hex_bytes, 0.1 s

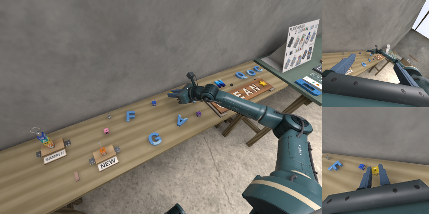R 103 555 551, -66 56 49, 59 0 80, 19. L -220 294 -2, 50 7 86, 81 -38 -44, 110. Base. Camera 632, 7 77 63, 100 -9 0

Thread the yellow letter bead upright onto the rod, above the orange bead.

8686DD80C8A180178EE78800800800800800800000800800800
